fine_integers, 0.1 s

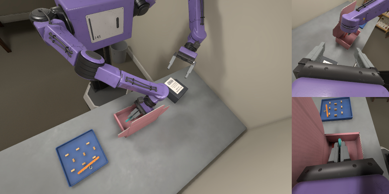R 548 -119 95, -4 -75 -66, -100 -1 7, 9. L 515 194 254, 35 -75 -56, -91 -42 0, 94. Base. Camera 720 -294 777, -29 41 -87, 60 78 16
54784,-11863,9531,17411,-16651,7101,885,51526,19427,25421,20216,-12920,10770,9400,0,0,0

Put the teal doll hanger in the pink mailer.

54796,-11851,5218,17424,-16639,7106,45,51533,19360,25431,20220,-12925,10766,9400,13,1,5
